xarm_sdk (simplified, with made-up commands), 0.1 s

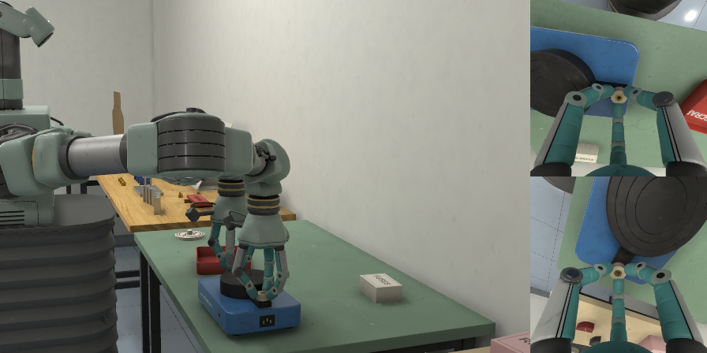R 472 -265 80, 0 0 -100, 100 1 0, 19, tips 0 -18 146, 13 10 146, -14 8 146. L 459 -82 80, 0 0 -100, -66 75 0, 19, tips 0 17 147, 15 -7 146, -15 -10 147. Base. Camera 114 -1424 489, 29 94 -16, 96 -30 0
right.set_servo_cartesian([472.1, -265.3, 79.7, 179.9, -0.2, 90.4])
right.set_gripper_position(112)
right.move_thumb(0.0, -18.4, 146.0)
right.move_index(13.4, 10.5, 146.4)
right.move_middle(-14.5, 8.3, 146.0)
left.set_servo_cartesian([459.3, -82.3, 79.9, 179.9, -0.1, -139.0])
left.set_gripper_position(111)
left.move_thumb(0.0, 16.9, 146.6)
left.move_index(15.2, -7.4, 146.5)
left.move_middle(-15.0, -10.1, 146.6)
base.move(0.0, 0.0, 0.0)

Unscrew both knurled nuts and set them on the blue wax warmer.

right.set_servo_cartesian([471.5, -264.9, 80.2, 179.9, -0.3, 89.1])
right.set_gripper_position(22)
right.move_thumb(0.0, -14.3, 144.5)
right.move_index(9.4, 6.5, 144.4)
right.move_middle(-9.0, 5.8, 143.5)
left.set_servo_cartesian([459.8, -82.5, 80.0, 179.8, -0.1, -140.0])
left.set_gripper_position(23)
left.move_thumb(0.0, 12.4, 144.6)
left.move_index(9.2, -5.9, 144.4)
left.move_middle(-9.5, -6.6, 144.1)
base.move(0.0, 0.1, 0.0)
